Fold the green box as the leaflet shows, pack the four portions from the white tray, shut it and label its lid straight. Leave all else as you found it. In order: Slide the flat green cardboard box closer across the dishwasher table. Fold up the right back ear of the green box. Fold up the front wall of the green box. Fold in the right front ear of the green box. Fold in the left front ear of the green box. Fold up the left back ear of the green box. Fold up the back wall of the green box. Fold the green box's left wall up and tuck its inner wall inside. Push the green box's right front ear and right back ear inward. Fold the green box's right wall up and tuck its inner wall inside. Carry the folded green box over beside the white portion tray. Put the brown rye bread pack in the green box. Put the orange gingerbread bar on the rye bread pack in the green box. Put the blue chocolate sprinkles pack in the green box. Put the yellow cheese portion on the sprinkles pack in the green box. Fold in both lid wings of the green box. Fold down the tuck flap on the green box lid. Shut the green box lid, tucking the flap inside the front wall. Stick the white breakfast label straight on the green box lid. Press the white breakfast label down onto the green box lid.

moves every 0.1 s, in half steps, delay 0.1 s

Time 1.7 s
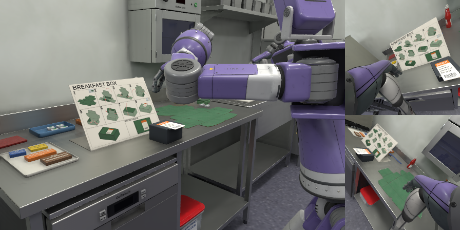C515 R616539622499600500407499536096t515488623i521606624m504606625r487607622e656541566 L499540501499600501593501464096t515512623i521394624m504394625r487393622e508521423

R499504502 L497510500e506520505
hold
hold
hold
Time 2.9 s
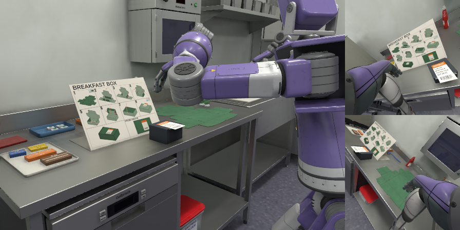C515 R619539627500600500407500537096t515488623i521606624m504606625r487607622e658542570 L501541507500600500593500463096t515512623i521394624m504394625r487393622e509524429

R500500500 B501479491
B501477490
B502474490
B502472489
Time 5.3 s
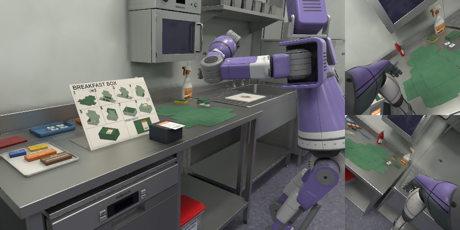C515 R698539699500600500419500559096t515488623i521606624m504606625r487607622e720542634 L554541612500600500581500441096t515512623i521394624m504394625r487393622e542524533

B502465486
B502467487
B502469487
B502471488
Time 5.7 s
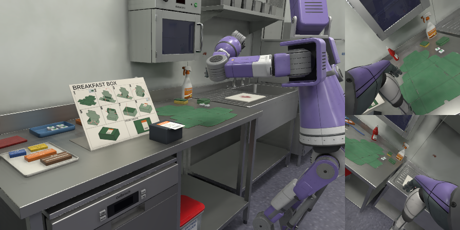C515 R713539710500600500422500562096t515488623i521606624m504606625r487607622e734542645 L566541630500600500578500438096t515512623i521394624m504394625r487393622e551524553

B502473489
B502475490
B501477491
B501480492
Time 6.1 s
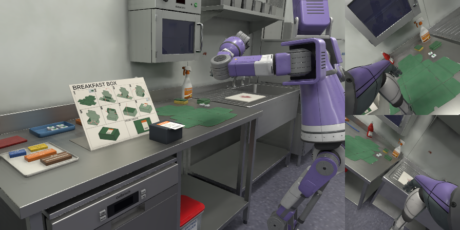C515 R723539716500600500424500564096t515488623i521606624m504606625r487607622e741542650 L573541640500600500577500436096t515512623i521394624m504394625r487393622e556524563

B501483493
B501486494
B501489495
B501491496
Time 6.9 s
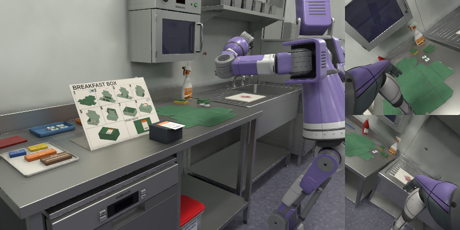C515 R733540722500600500425500566096t515488623i521606624m504606625r487607622e750542656 L581541649500600500575500434096t515512623i521394624m504394625r487393622e562524574

hold
hold
hold
hold
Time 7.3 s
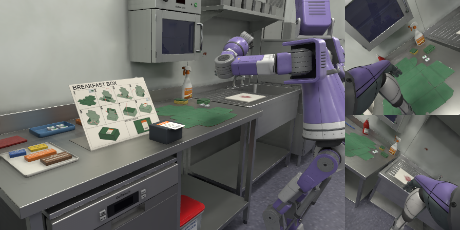C515 R732539722500600500425500566096t515488623i521606624m504606625r487607622e750542655 L581541649500600500575500434096t515512623i521394624m504394625r487393622e562524574

R494504498502500501500 L496502499m500501500r500501500
R463522489508500509500t500501500i500499500m500499500r500499500e508530473 L481516495t500497501i500502501e489492479
R426540478515500517500m500498500r500498500e504562455 L463530489498500499500t500492502i500505501m500503500r500503500e480494464
R406548471515500519500t500505501i500497501e492576451 L451534485498498496500t500498500i500501500m500501500r500502500e480506460
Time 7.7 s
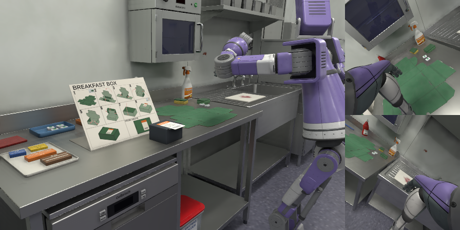C515 R728542721496600504425495566096t515489623i521605624m504606625r487606622e750544654 L578543649500600500575500434096t515511623i521395625m504395625r488394622e562523572

R398548472515500519500t500501501i500499501m500498500r500498500 L448538486t500491502i500505501m500505500r500503500e485518463
R397544479513500515500r500499500 L451536488t500502500i500499500m500502500
R395544483510500513500t500500501i500499500m500498500r500499500 L451540488497500498500t500501500i500502500m500502500r500502500
R392540483509498512500r500499500 L451538488t500503499m500501500
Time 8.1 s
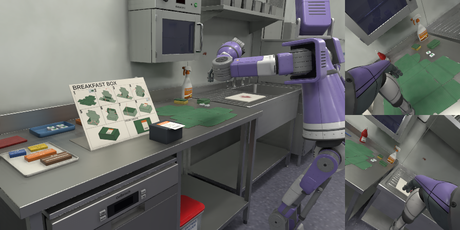C515 R706552716485598514427479565096t515490624i521602625m504604625r488604622e747559645 L568551646502600499575498434092t515506625i521399625m504398625r488397622e558526564

R394538484506498509500t500502501i500501500m500498500r500498500 L451536488498498499500t500499500i500502500m500502500r500503500
R393536489505500506500i500502499 L451538485498498499500t500495501i500502501
R392534490t500502500m500498500 L453538486497498498500t500498500i500502500m500502500
R393532491t500503501r500499500 L451536488t500497500i500503500m500501500r500502500
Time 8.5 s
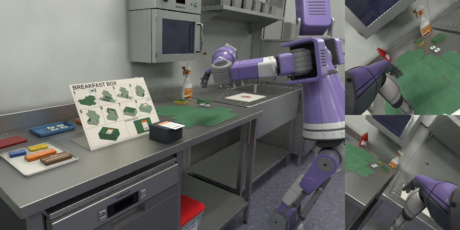C515 R684559714480596519428473564095t515492624i521601626m504602625r488602622e742566642 L558558643504600497576495435090t515505625i521401626m504400625r488400622e557530558

R393532491t500508501i500498501m500497500r500498500 L453536489500500497500t500492501i500506500m500503500r500503500
R389532493500498500500t500501500i500499500m500499500 L450538487498500496500t500499500i500501500m500501500
R391532495498498499500i500498500m500499500 L453538486t500493501i500504501m500504500r500503500
R391530497497498498500t500499500i500497500m500499500r500499500e451498548 L453536486498498499500t500502499i500499500m500502500
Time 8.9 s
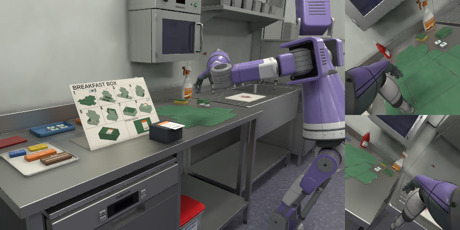C515 R662566712481596518428473563088t515497625i521599626m504600625r488600622e737567648 L548566641506600495576492435082t515500625i521405626m504402625r488403622e556533554

R388532498495500496500t500499500i500504499r500498500e436498551 L450538487498498499500t500498500i500502500r500503500
R387530499495500494500i500504498e423500552 L450538487497498498500t500489500i500507500m500504500
R390530502493500492500t500501499m500498500r500498500e412502546 L451536488t500501500i500499500m500501500r500501500
R389532501492498491500i500499499e398506541 L453538486498498496500t500492500i500503500m500504500
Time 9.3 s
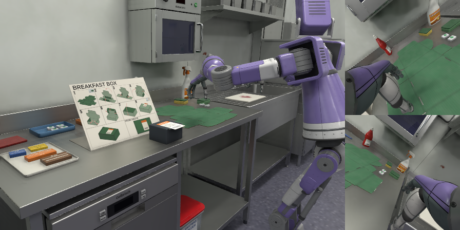C515 R639572712484598515426478564089t515495625i521599626m504599625r488599622e725566658 L538574638508599494576490436071t515494625i521410626m504406625r488406622e556535551

R388532502491498488500t500503500i500500501m500498500r500499500 L450536487t500507499i500497499m500501500
R389534503491498488500t500512501i500494501m500495500r500499500 L451536488498498499500m500501500
R388534505490498487500t500501500i500497500m500498500r500498500 L451538488497500498500m500499500
R390538506488498486500t500502500i500500499 L451538488497500498500
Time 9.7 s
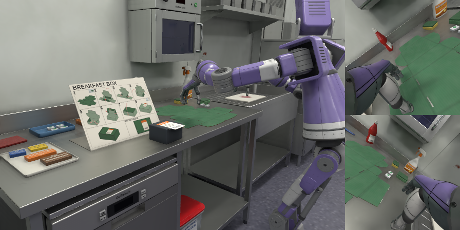C515 R616579712492599508424489564078t515502625i521595627m504595625r488597622e703567666 L528581635510599492577488437076t515498625i521407625m504407625r488406622e556537549

R390538506487498485500t500504500i500499500m500498500r500498500 L451538488498498496500
R390542506485498483500t500498500i500501500m500499500 L450538487
R393542509486498482500t500498500i500498500r500498500 L453536486498498499500
R404542507486498482500t500499500i500501500m500499500 L457532487498500499500
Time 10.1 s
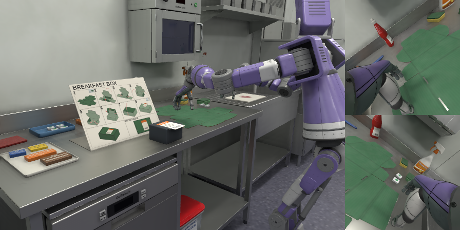C515 R592588714505600496423506563078t515502625i521595626m504593625r488595621e672560667 L517590632512599490577484438078t515500624i521407625m504407625r488406622e557539552

R414540507487498485500t500507500i500498500m500498500 L462528491497500498500
R441532505491498488500t500499499m499500500 L470520493
R470518503495498494500t500502500m500499500 L487510497
Rt500495499i500500499m500501500
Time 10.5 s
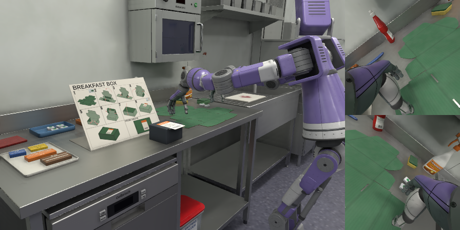C515 R579594714514599490423517561074t515504625i521593626m504592625r488594621e655551665 L511594631514598489577482438078t515500624i521407625m504407625r488406622e558539554

Rt500497500
hold
R503512500 L501514498
R504534498 L503536500e504508501
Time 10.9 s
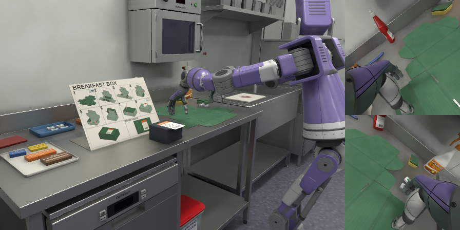C515 R579594714514598489423517561078t515500625i521594625m504593625r488594621e654549665 L511594631513598489577483438078t515500624i521407625m504407625r488406622e558539555

R507548498 L507548500
R507546498 L510542503
R510528493 L516528499
R521514486500502500500 L525512497
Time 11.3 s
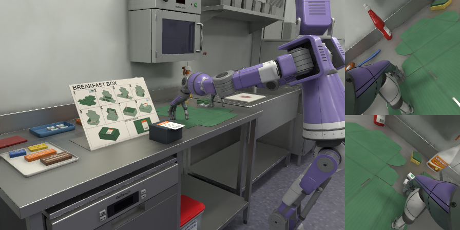C515 R580603714514598489423518561078t515500625i521594625m504593625r488594621e655552664 L513603631514598489577483439078t515500624i521407625m504407625r488406622e559542555

R536502480 L536504490
R551502473500502500500 L545502481500502500500
R557502468500504500500 L549502475500504500500
R560502465 L551500473500504497500
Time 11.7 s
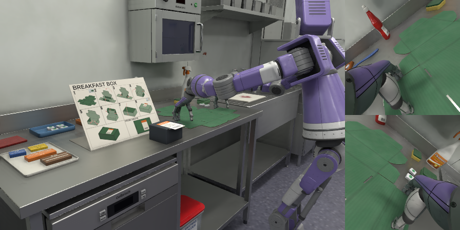C515 R588604709513599490424517562079t515500625i521594625m504594625r488594621e663560664 L520604629513599489576484438079t515500624i521406625m504406625r488406622e559544549

R560502465498504499500 L551500473500504497500
R560502465 L551502473
R561500466498504499500i500499501 L551502473498504499500i500501501e498500460
R560500468 L551502473e498498463
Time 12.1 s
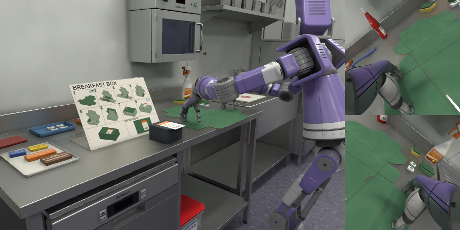C515 R600604702513599490425516564079t515500625i521594625m504594625r488594621e677568662 L530604623513599489575483436079t515500624i521406625m504406625r488406622e558546539

R560502468498502499500i501499501 L551502473e500498464
R557502468498502499500 L552502472500502497500
R556502467i500498500 L552502472i501502500
R554502469 L552502472498502499500i501502500
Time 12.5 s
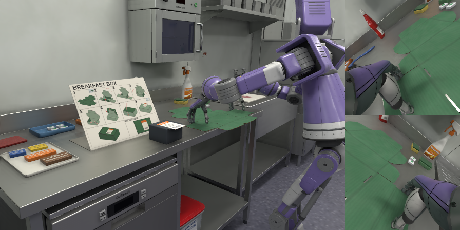C515 R612604695512599490426516566079t515500625i521594626m504594625r488594621e690573660 L541604617513599489574483435079t515500624i521405626m504406625r488406622e558546532

R548502474 L548502474i501502500
R537502481 L539502479
R519494489499498502500 L520496487i500502500
R500484500501496506500 L504486495
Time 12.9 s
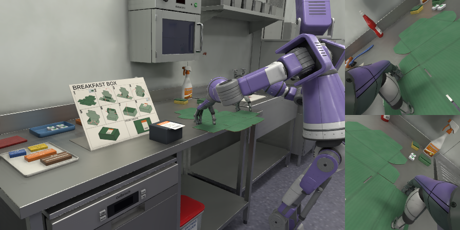C515 R621604690512599489426516566078t515500625i521593626m504593625r488594621e701575658 L550604612513599489573483434079t515500624i521406625m504406625r488406622e559546526

R485478506503490512500 L505478506502510501500
R480482507507482520500i500501500 L528476516506524502500i500499500
R479488504509476527500 L549480522506532502500
R479490504510476530500 L556486525508534503500
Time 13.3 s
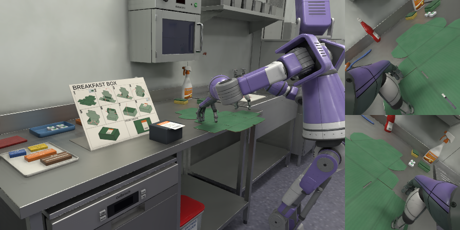C515 R617600691500600495418503557078t515500625i521593626m504593625r488594621e705574658 L555599614510599490564486425078t515500624i521407625m504406625r488406622e558545525

R478490503510476530500 L558494527508536503500
R476490505511476529500 L559500528508536503500
R478492506511476529500 L559504528508536503500e500504513
R478492506508476529500 L558506527508536503500
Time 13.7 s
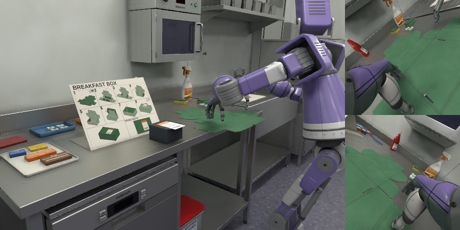C515 R612598692483599500411484543078t515500625i521593626m504593625r488594621e708575656 L565598619506600493546491412079t515500624i521407625m504406625r488406622e559547526

R479496504508476529500 L557508524508536503500
R478494506510476530500 L557512524506534502500
R478496506510476530500 L557514524506534502500
R478496506510474530500 L558516527508536503500
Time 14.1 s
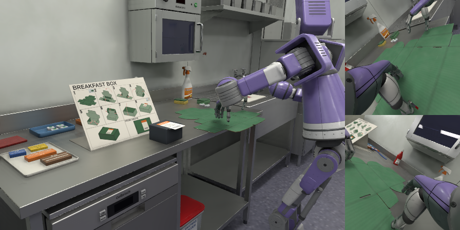C515 R607596693462593502411463526078t515500625i521593626m504593625r488594621e712574655 L577600624502600496522496403079t515500624i521407625m504406625r488406622e559548529

R478498506511476529500 L545520520506528502500
R478498506511476529500 L527528511504516501500
R478500506511476529500 L509526504503506500500
R478500506510476530500 L502514501500502500500
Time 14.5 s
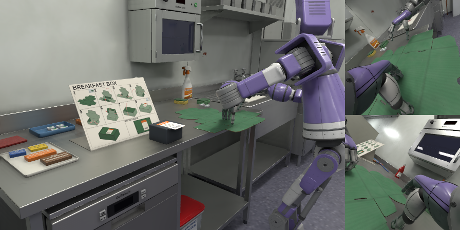C515 R602595695445583500417445507078t515500625i521593626m504593625r488594621e711574656 L585605628500600500506500400078t515500624i521407625m504407625r488406622e561552533

R477502507510476530500
R477502507511476529500 L500508497
R477504507511474529500 Lt499499500
R478506506511474529500 Lm500498501
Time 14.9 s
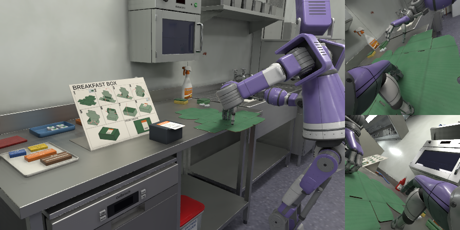C515 R597595696429570495430429490078t515500625i521593626m504593625r488594621e701578653 L585605628500600501505501400078t516500624i521407625m504407625r488406622e561552533

R482506504507480523500
hold
R498500503502498504500 Lm501498501
hold
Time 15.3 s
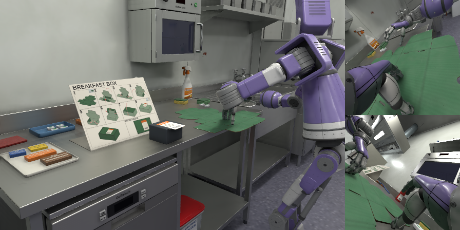C515 R594596696421560489443421479078t515500625i521593626m504593625r488594621e690578654 L585605628500600501505501400078t515500624i521407625m504407625r488406622e561552533

R500500500 Lm501497501
hold
hold
L502508497507500508500t499499500m501497502
L504508495514500518500
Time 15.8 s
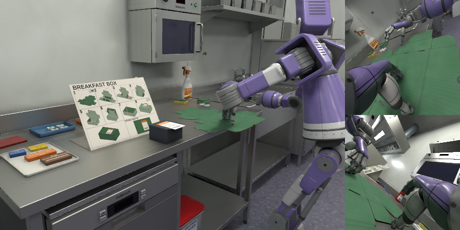C515 R594596696421560490443421479078t515500625i521593626m504593625r488594621e690578654 L585605628498600503505503400079t515501624i521407625m504406626r488406622e561553532

L506508492517498523500
L504510491520498523500m500498500
L503510492520500523500e516522472
L502512494519500522500
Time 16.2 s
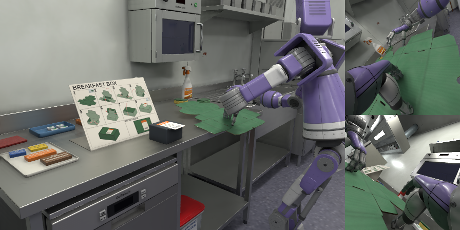C515 R594596696421560490443421479078t515500625i521593626m504593625r488594621e690578654 L586605628484598515505516401079t514500624i521407625m504405626r488406622e563556528

L500510497512500514500m500500499
hold
hold
L496510499
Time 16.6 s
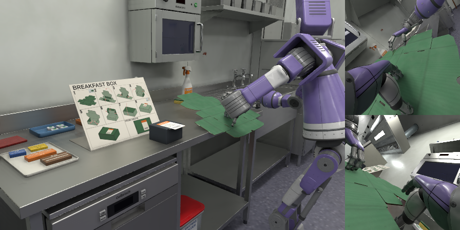C515 R594596696421560490443421479078t515500625i521593626m504593625r488594621e691578654 L586605627476595522503523403080t514500624i521407625m504405625r488406622e566559525

R498502499 Lt500498501
R492504491 Lm500501501
R486504482
R483504477 L493510502492500491500
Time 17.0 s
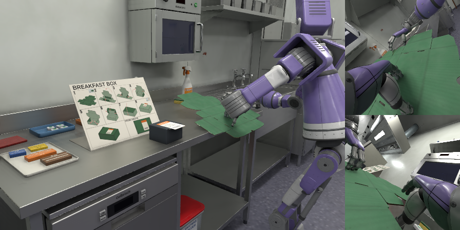C515 R593596695421560490443421479078t515500625i521593626m504593625r488594621e690579653 L586605627476595522503523403079t514500625i521407625m504405625r488406622e566559525

R484502478501500498500 L490510503483500482500t501499500i500499500r500499500
R484492485502496494500 L489510504480498477500
R486478489503494490500 L489512504479498474500t501501500i500497500m501499500r500498500
R482462481507494485500 L490512503479498474500t501501500
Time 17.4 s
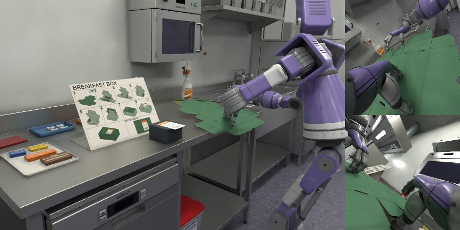C515 R590595691423563489441423477079t515499624i521593626m504593625r488594621e690580652 L586605628487599511505512401080t514500625i521406625m504406625r488405622e563556528

R474456468509494482500 L492514501480500477500t501501500m501498500
R462462454510494477500 L494512501487500485500
R454474445510496477500t500502500e495478526 Lt501502500m500497501
R449490438509500479500t501502500
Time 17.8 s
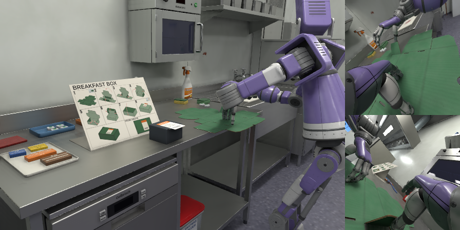C515 R584588684433574490431434470080t514499624i521593626m504593625r488594621e691576656 L585605629500600501505501400081t515501625i521404625m504406625r488404622e561552533

R445508437507502480500 Lt501502500m500496501
R448528443508506483500t502502500
R452540451505508486500 Lm500495501
R466548466503506490500t502502500
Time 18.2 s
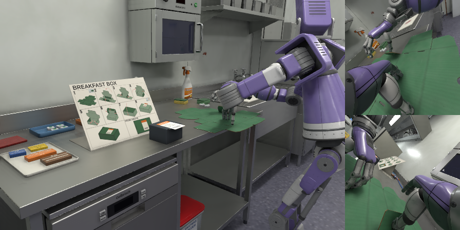C515 R573592671444583497422446469078t514500624i521593626m504593625r488594621e686575658 L585605628500600501505501400082t515501625i521404625m504406625r488404622e561552533

R476546479503504492500 Lt501503500
R489530491504502495500t502501500 Lt501503499m500494500
R498510499 L500510497
R510486510498498503500t503500501 L498498499
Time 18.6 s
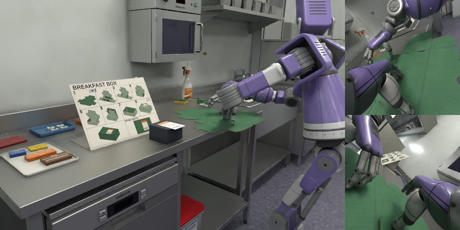C515 R570597668448585500419450469077t514502624i521593626m504593625r488594622e683576656 L585605628500600501506501400084t515503624i521404625m504405625r488404622e561552533

R522460524494496511500 L495488506t500499500i500502500m500498501r500501500
R535446540493494515500t502498501 L479486534t499495501m500502500
R546456548493492515500 L465490562m500505500r500502500e495486556
R557476561492494517500t499499500 L456498577t500497500i500501500m500501500
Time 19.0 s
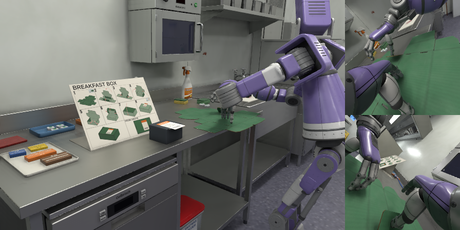C515 R575590673442582496423444468078t517501625i521593626m504593625r488594622e687575658 L582603632500600500506500400082t515501624i521406625m504404625r488405622e560551535

R565494560492496517500 L457502576m500499500
R568506509496504512500t498500499 L472514549t500499500i500502500m500501500
R572508449501510508500 L489522521t500501500i500501500
R571508411505514506500 L499520502m500503500
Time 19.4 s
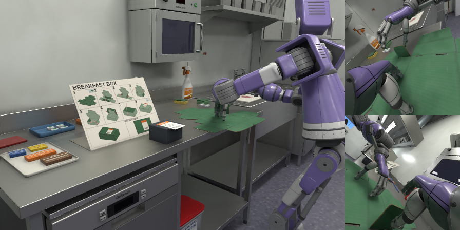C515 R588588679434575493429436470078t515501625i521593626m504593625r488594622e696575658 L575605646501600500506500400078t515499624i521407625m504405625r488406622e561550547

R569506407505514506500
R569510409504514505500
R567510413502514507500
R566510410502514507500
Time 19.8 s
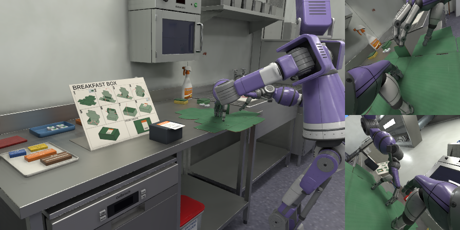C515 R602589661431572503429434475078t515500624i521593626m504593625r488594622e718579646 L575605646500600501506501400078t515500624i521407625m504406625r488406622e561550548

R566510410504514505500 L500512493m500501501
R568512408504514505500
R566516410504514505500e577482396
R562524409505514506500e571470403
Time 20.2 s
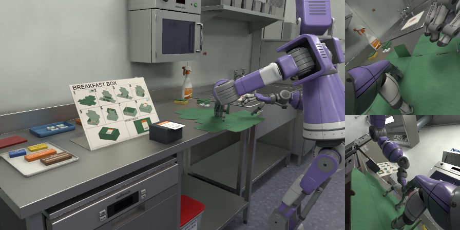C515 R616591642429569512430431481078t515500624i521593626m504593625r488594622e736578628 L575605646500600501506501400078t515500624i521407625m504406625r488406622e561550548

R557534413505516506500e567456435
R535540434504514505500 Lm500502501
R514544458503510502500 Lt499501500
R489550484502506501500
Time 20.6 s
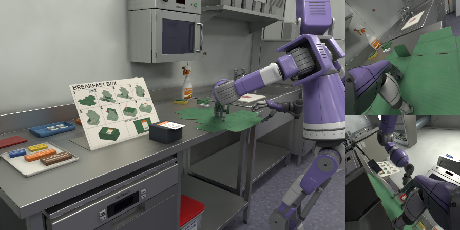C515 R626599626428565523431429486078t515500624i521593626m504593625r488594622e749570615 L575605646500600501506501400078t515499625i521407625m504406625r488406622e561551548

R473554499502504501500
R459550514 Lm500503501
R456542522500502500500
R471524515
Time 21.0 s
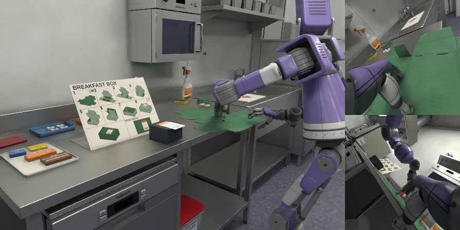C515 R620608628428564525432428487078t515500624i521593626m504593625r488594622e744574620 L575605646500600501506501400078t515500625i521407625m504406625r488406622e561551548

R488510506 Lt499501499
Lm499502500
hold
R498494499
